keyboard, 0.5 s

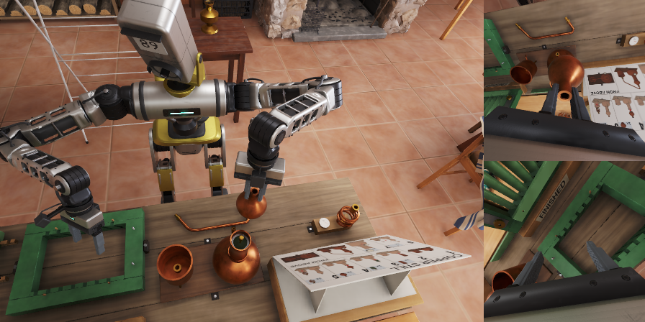R -369 804 259, 0 89 -45, -88 22 42, 83. L 81 625 337, -3 98 -19, 99 0 -16, 23. Base. Camera 988, 7 81 58, 100 -8 0

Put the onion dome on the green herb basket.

L> a20 r23 s65 x23
